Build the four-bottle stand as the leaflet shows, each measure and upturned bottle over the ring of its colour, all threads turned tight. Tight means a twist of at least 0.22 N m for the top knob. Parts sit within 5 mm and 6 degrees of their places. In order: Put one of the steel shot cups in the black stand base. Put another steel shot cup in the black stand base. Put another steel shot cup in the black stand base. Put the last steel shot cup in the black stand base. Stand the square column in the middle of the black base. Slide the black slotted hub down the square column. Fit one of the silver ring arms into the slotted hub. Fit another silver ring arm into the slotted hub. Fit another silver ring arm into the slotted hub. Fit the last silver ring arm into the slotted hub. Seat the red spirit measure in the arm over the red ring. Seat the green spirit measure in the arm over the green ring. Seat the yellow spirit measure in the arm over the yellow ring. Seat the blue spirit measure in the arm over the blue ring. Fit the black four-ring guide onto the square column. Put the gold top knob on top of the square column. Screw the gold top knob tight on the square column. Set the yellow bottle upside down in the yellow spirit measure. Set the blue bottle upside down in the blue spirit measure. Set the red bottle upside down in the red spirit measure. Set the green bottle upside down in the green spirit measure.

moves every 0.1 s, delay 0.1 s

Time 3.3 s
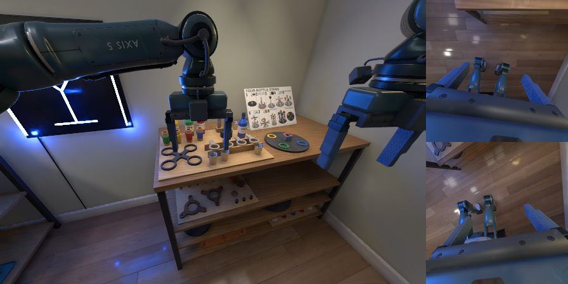C529 R565542305500600501600500506110e617500252 L493548328499600501600501506110e426505296 E496529

hold
R500498500 L500498500
R500494500e500494500 L500494500e500494500
R500488500e500488500 L500488500e500488500
R500482500e500482500 L500483500e500482500
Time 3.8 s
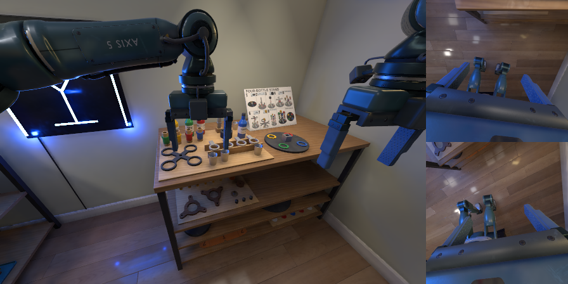C529 R565542305500600501600500506110e617501252 L493547328499600500600501506110e426506296 E496529

R500478500e500479500 L500478500e500479500
R500473500e499476500 L500473500e501476499
R500474500e499476500 L500474500e501477499
R500477500e499478500 L500477500e500478500
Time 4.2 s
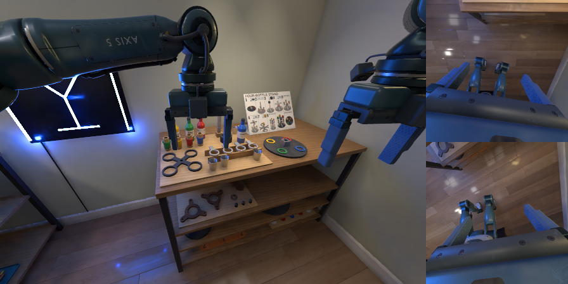C529 R564540305500600501600500506110e617501252 L493546328499600501600501506110e426506296 E496529

R500479500e500479500 L500479500e500479500
R500480500e500479500 L500480500e500479500
R500480500e500479500 L500479500e500479500
R500479500e500479500 L500479500e500479500
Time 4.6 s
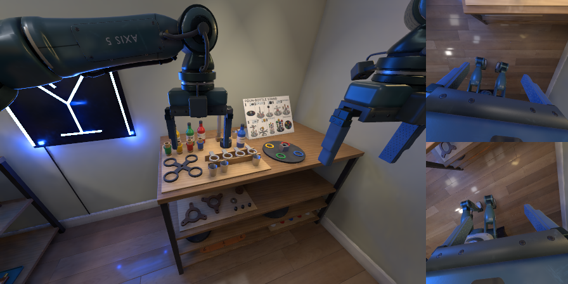C529 R564540305500600501600500506110e617500252 L493546328499600500600501506110e426506296 E496529

R500480500e500479500 L500480500e500479500
R500480500e500479500 L500480500e500479500
R500480500e500479500 L500479500e500479500
R500479500e500479500 L500479500e500479500
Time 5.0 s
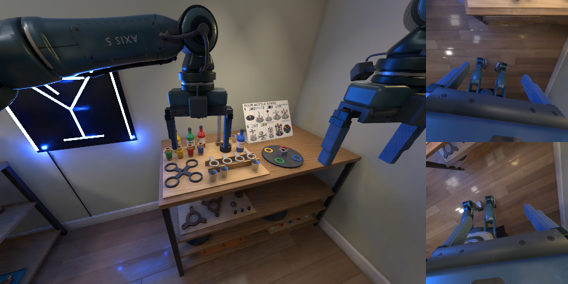C529 R564540305500600501600500506110e617500252 L493546328499600500600501506110e426506295 E496529

R500478500e500479500 L500479500e500479500
R500479500e500479500 L500479500e500479500
R500480500e501480500 L500480500e500480500
R500481500e501480500 L500480500e500480500
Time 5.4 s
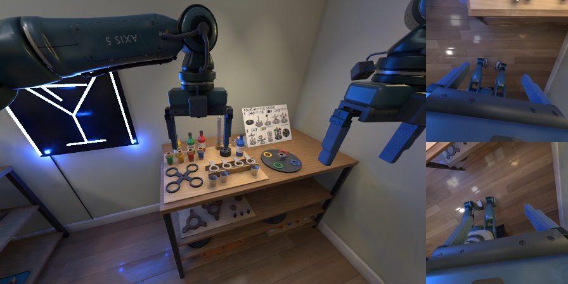C529 R564540305500600501600500506110e617500252 L493546328499600500600501506110e426506295 E496529

R500481500e501480500 L500482500e500480501
R500485500e502481501 L500485500e499481501
R500490500e502486501 L500490500e499486501
hold
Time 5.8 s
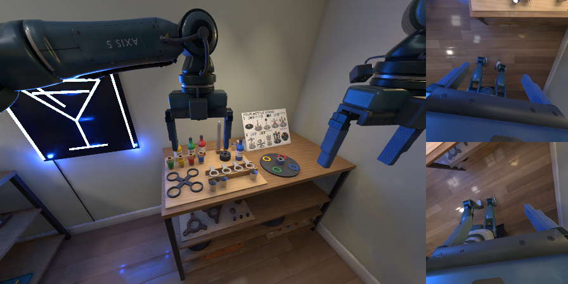C529 R565542305500600501600500506110e617501252 L493547328499600501600501506110e426506296 E496529

hold
hold
hold
hold
hold
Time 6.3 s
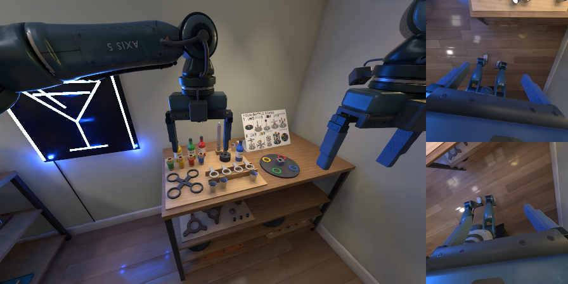C529 R564542305500600501600500506110e617500252 L493548328499600501600501506110e426505296 E496529

B506496500
B515490500
B526484499
B536478499
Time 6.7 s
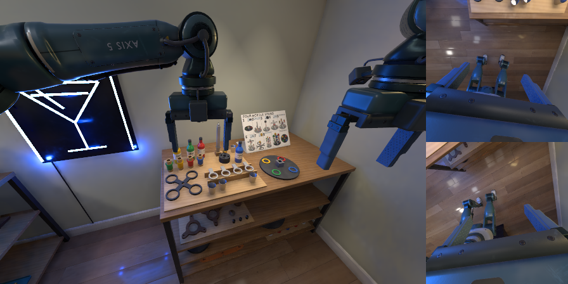C529 R565542305500600501600500506110e617500251 L493548328499600501600501506110e426505295 E496529

B544472499
B550468499
B555466498
B557465498
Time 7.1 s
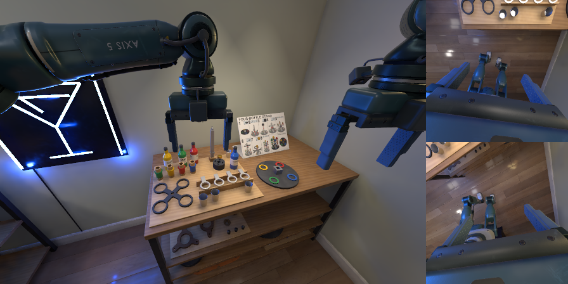C529 R564542305500600501600500506110e616500249 L493548328499600501600501506110e424505293 E496529

B557464498
B555465499
B552467499
B546471499
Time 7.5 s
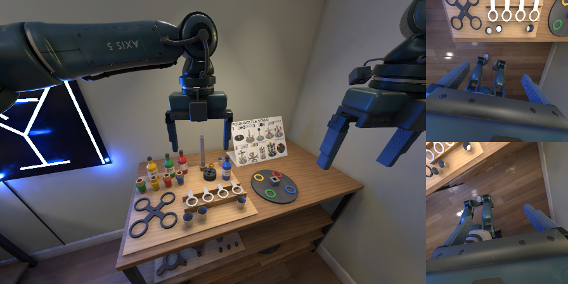C529 R564542305500600501600500506110e616500249 L493548328499600501600501506110e424505293 E496529

B538476499
B530481499
B521487499
B510493499
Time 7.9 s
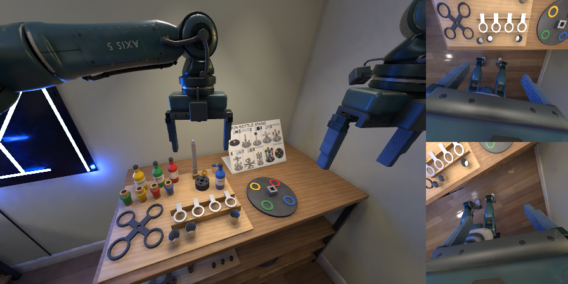C529 R564542305500600500600500506110e617500251 L493548328499600500600501506110e425505294 E496529

hold
hold
hold
hold
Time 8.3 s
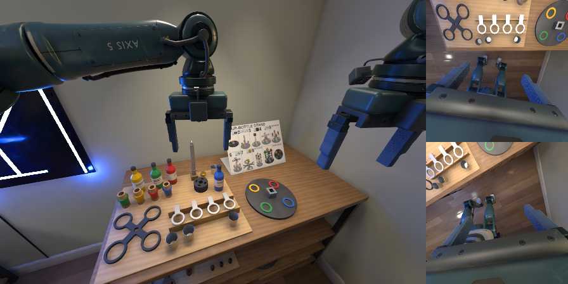C529 R564542305500600501600500506110e618500253 L493548328499600501600501506110e426505296 E496529

hold
hold
hold
hold
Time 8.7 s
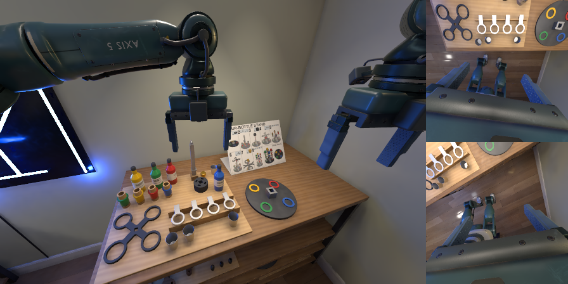C529 R564542305500600501600500506110e617500252 L493548328499600501600501506110e426505296 E496529

hold
E512504
E539513
E573523
E600532
E610535
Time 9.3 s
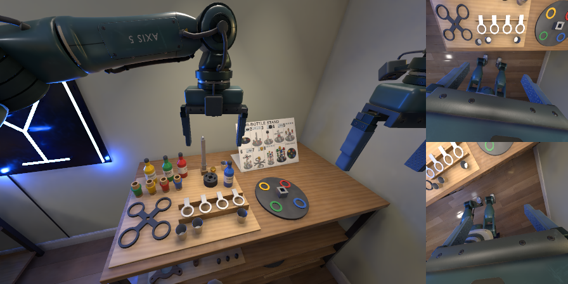C532 R573541296500600501600500494110e619499238 L505547328499600501600501493110e435504305 E503531

E598532
E567522
hold
hold
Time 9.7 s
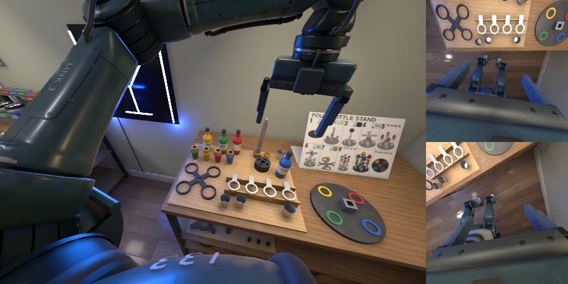C539 R593539262500600500589500454110e612497189 L544544319500600501589501454110e470502326 E527539

hold
hold
hold
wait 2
B501498499
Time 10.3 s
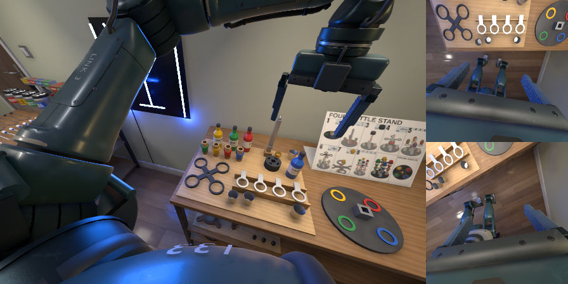C540 R595539257500600500586500449110e609496184 L548544316500600501586501449110e475502327 E530540

B503495496
B506490493
B509485490
B512480487
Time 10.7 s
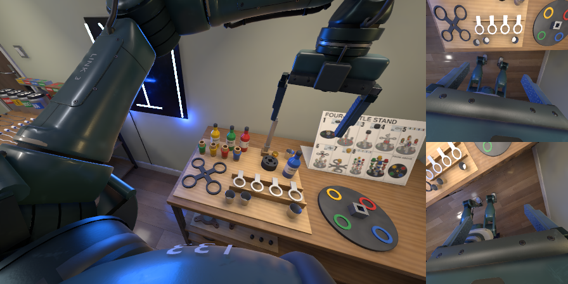C540 R595539257501600500586500449110e609496184 L548544316500600501586501449110e474502327 E530540

B514476484
B516473482
B518470480
B520466478
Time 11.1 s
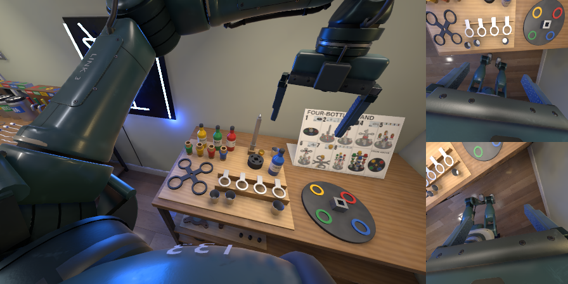C540 R595539257501600500586500449110e608496185 L548544316500600501586501449110e473502327 E530540

B521464476
B522462475
B522461474
B523460473
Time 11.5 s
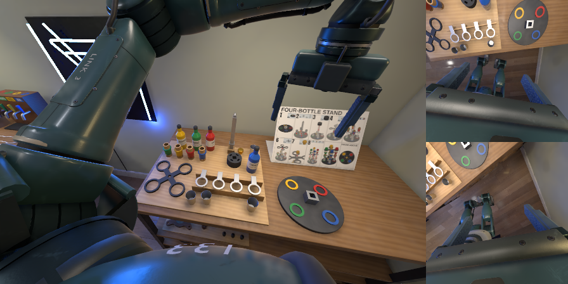C540 R595539257500600500586500449110e607496185 L548544316500600501586501449110e472502327 E530540

B523461473
B523461474
B522462475
B521464477
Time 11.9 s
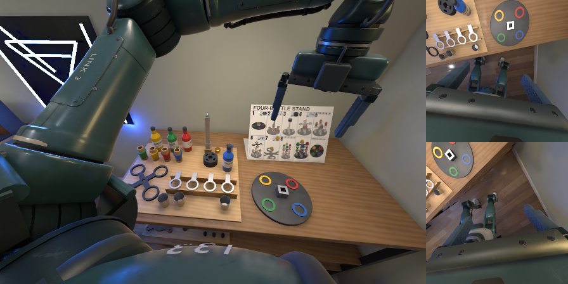C540 R595539257500600500586500449110e607496185 L548544316500600501586501449110e472502327 E530540

B519466478
B518469479
B516472481
B514476484
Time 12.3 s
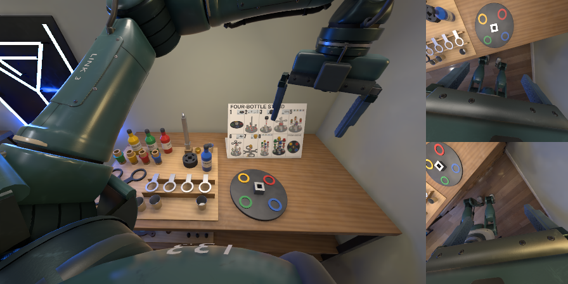C540 R595539257500600500586500449110e608496185 L548544316499600501586501449110e472502327 E530540

B512480487
B510485489
B507489492
B504493496
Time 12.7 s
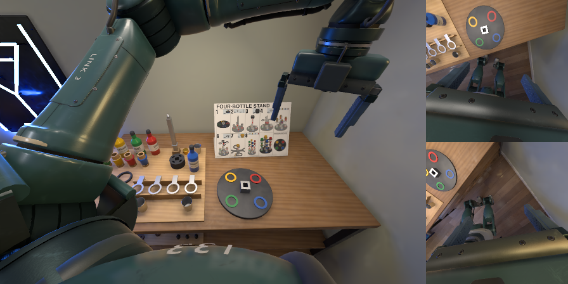C540 R595539257500600500586500449110e609496184 L548544316499600501586501449110e474502327 E530540

hold
hold
hold
hold
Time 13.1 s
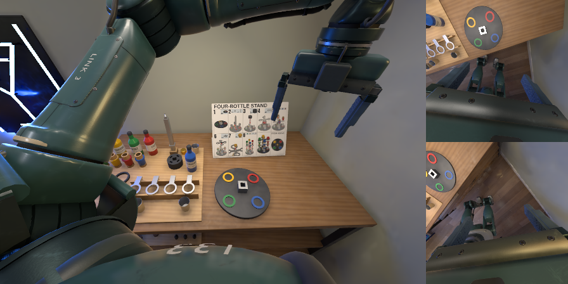C540 R595539257500600500586500449110e610496184 L548544316500600501586501449110e475502327 E530540

hold
L493501500
L483505501500499500500
L471519503
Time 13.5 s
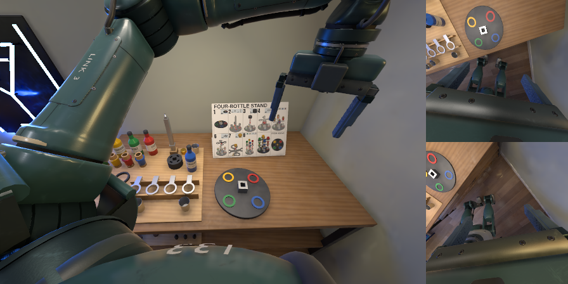C540 R595539257500600500586500449110e609496184 L546544317500600501586501449110e474502327 E530540

L463535503500498500500
L458544503499498500500
L457545503499498500460e458519513
L456546502499498500460e458519510
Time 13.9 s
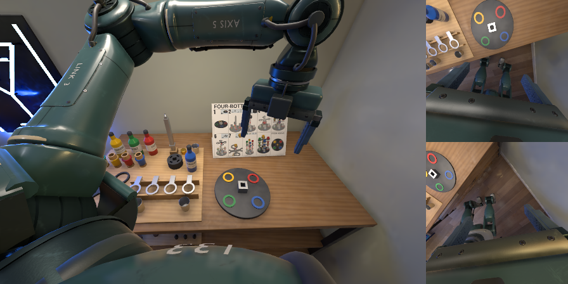C540 R595539257500600500586500449110e609496184 L531559318500600501588500452110e460507333 E530540

L457545502499498500460
L458545502
L458546503500498501500
L458545503500498501500
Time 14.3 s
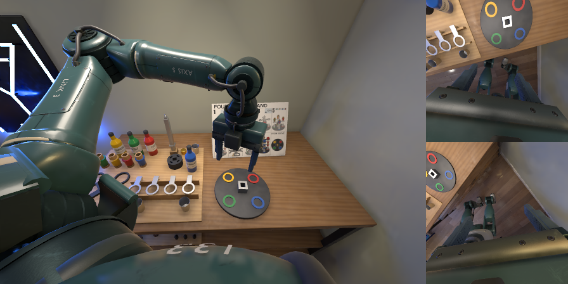C540 R595539257500600500586500449110e610496184 L513579319500600500589500454075e442517337 E530540

L457545503500498500500e457526495
L457545503500498500500e457525491
L458545503500498500500e458527488
L459545502500498500500e459527484
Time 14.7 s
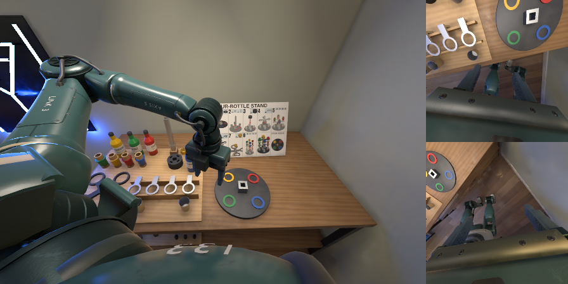C540 R595539257500600500586500449110e610496184 L495598321500600501590500457067e425528336 E530540

L459545502500498500500e460525481
L459544503500498500500
L462542503500498500500
L473537502
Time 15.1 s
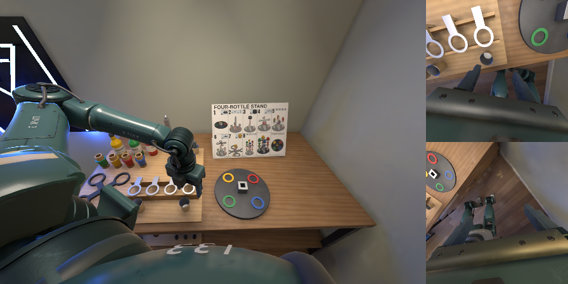C540 R595540257500600500586500449110e610497184 L478618322500600500591500459067e408539328 E530540

L486527501e490513491
L495515501500500500500
L499505501
hold
